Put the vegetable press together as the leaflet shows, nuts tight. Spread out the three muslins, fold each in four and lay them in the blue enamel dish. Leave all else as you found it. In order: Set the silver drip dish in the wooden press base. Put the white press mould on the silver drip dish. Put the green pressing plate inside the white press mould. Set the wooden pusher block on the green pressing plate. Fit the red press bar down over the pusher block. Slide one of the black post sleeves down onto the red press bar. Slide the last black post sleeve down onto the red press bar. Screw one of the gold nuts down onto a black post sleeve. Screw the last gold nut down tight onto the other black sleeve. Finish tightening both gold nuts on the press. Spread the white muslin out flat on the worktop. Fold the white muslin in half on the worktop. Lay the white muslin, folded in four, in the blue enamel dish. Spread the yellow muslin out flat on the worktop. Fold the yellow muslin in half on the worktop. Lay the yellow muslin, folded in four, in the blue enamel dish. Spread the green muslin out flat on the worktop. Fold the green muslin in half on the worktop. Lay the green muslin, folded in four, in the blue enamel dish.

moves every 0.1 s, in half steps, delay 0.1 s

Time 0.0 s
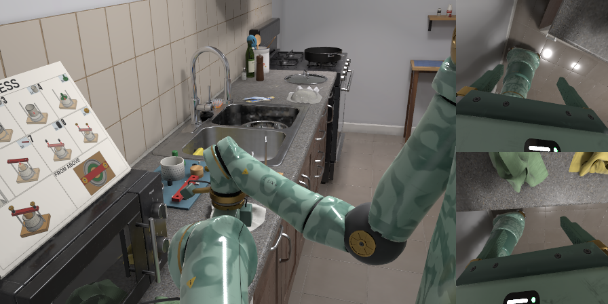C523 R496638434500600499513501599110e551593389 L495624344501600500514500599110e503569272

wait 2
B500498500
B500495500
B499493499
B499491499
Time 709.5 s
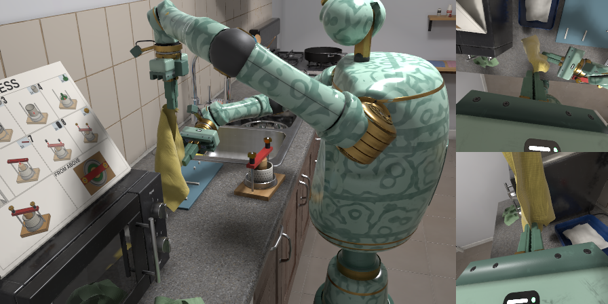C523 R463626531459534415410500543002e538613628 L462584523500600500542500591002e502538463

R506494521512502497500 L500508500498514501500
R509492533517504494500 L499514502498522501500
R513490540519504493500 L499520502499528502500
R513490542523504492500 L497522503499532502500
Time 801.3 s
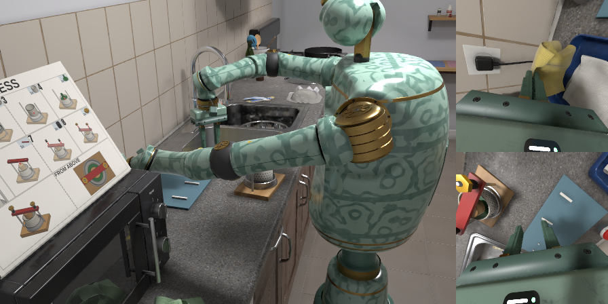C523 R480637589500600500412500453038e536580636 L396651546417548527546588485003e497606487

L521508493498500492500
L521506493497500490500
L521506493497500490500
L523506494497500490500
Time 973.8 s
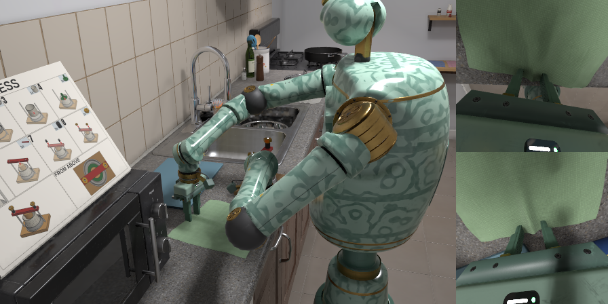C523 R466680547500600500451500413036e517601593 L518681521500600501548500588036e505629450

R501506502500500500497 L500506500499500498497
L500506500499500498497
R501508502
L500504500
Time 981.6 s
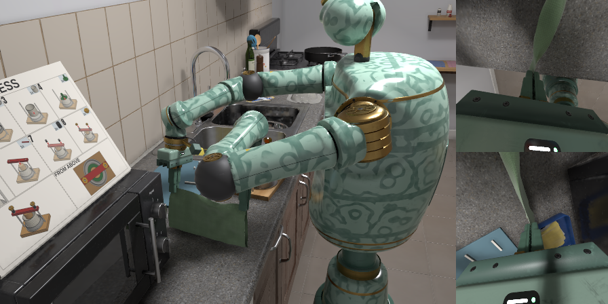C523 R455650533490598482451479415002e514588592 L506650504490598481548521585002e492595445

hold
hold
hold
hold
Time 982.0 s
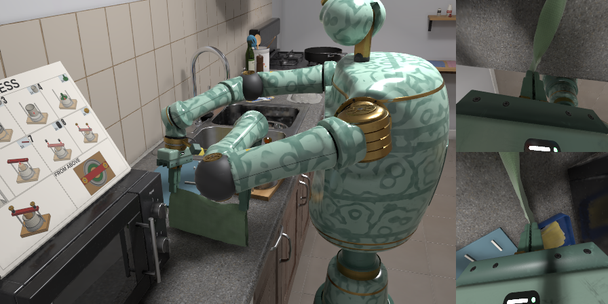C523 R455650533490598482451479415002e514588592 L506650504490598481548521585002e492595445

hold
R500504500498500501500 L500504500499500502500
R500510500 L502510501
R503516505494500502500e502504514 L505516505497500503500e500514515
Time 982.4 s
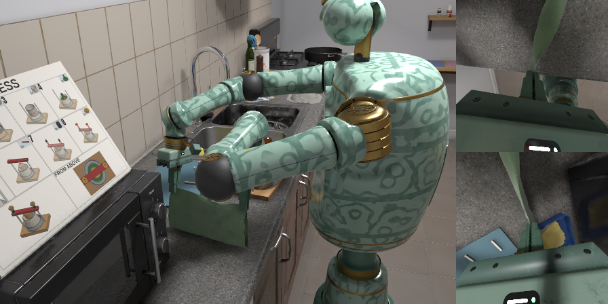C523 R455650533490598482452479415002e514589592 L505650504490598481548522585002e492596445

R507516511495500503500e505506526 L507516511495500503500e498514523
R511512518495500503500e504506530 L511514518
R513508519 L514508521499500502500
R514508521498500501500 L514508521499500502500
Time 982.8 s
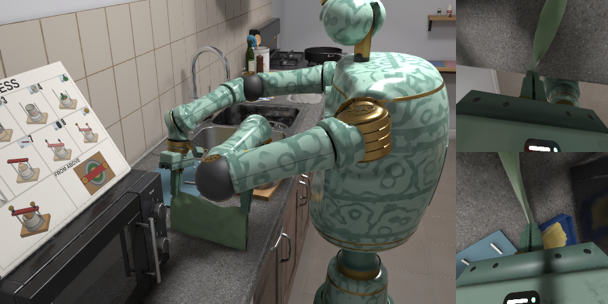C523 R456654535488597479452475416002e515590597 L507654506488597478548525584002e491598450

R514508521496500501500 L514508521497500503500
R512508522 L514508521
R512508522 L514508521498500501500
R513510519497500503500 L511510520498500501500
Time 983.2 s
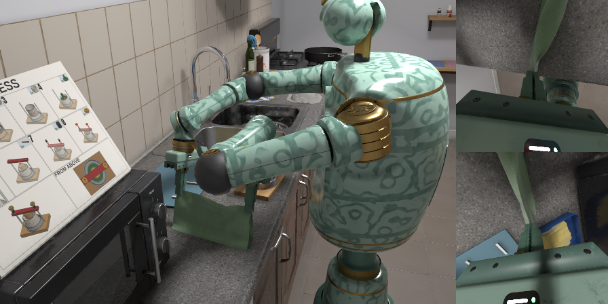C523 R459656540487596476452473416002e517591603 L510655511486596477547527584002e491598457

R513512519 L511512520497500503500
R511512520 L513514519
R511514520498500501500 L513514519
R513516517 L511514520
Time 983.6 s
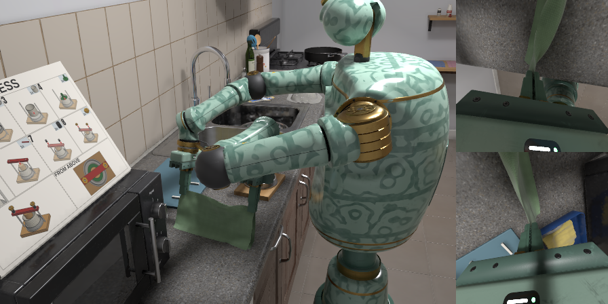C523 R461658544486596475452471417002e519593609 L512658515485596475547530583002e491599464

R513516517 L511516518e508522523
R511516518 L511516518498500501500
R511516518 L511518518
R511516518498500501500 L511518518
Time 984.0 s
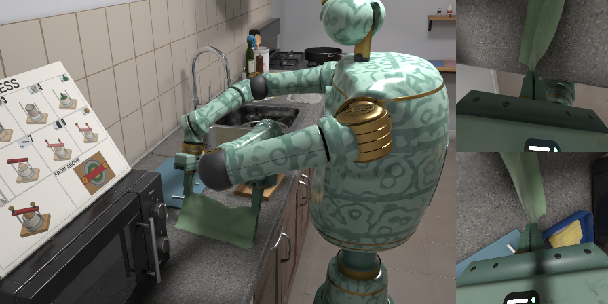C523 R463662548486596474452471417002e522595613 L514662519485595474547530583002e492602469

R511518518 L510518516
R510518516 L510516516
R510518516 L510516516
R510516516 L511518518
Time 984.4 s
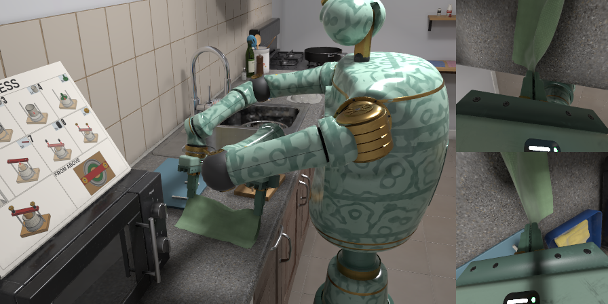C523 R465666552485595473452470417002e524597617 L516666523485595474547530583002e493605473

R510516516 L511518518
R511518518 L511518518
R512518515 L510518516
R510518516 L510518516e513522517
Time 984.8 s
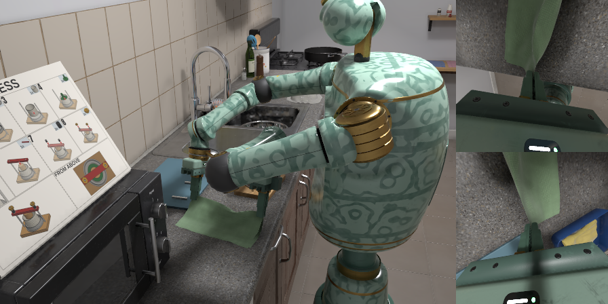C523 R468670556485595473452470417002e527600620 L519670527485595474547530583002e495609478

R511520518 L510518516e512522515
R510520516 L510518516e512520515
R510520516 L510520516e514520513
R510518516502500499500 L508520514502500499500e512524507
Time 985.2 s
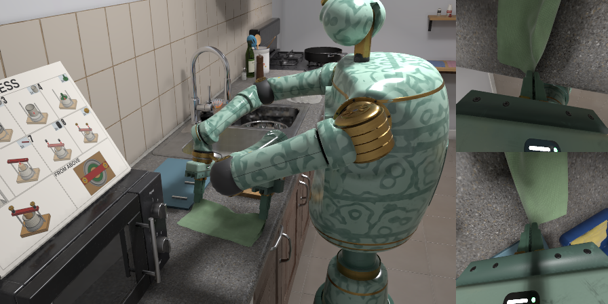C523 R470674559485595473453470417002e528601622 L520674530485595474547530583002e497613480

R510520514504500499500 L509522512504500499500
R509518510506500498500 L507518511504500499500
R504510507 L504512507504502499500
R503504503 L503506503
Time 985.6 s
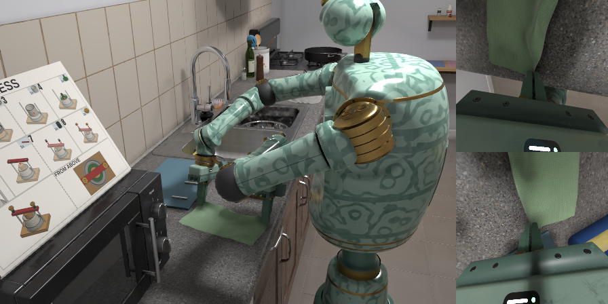C523 R471678562486596476452472417002e529603623 L522678533486596475547529584002e500617482

hold
hold
hold
R503500503499500498510 L503500503500498500510
